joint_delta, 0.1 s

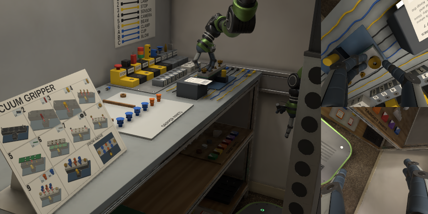R joints 14 -34 74 14 -48 16, 147 -236 720, 44 -24 -87, 64 -60 49, 126, tips 0 -75 146, 12 74 147, -12 74 147. L joints -40 24 63 -38 -96 -77, 517 -60 958, 1 -1 -100, 44 90 -1, 33, tips 0 26 145, 12 -24 147, -12 -24 147. Torso joints 823. Base. Camera -614 1408 1440, 65 -67 -35, -71 -70 1

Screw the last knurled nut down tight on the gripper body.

R498500500501500502500t500500500i500500500m500500500 L518574382582367756501t500500500i500500500m500500500 B500500500
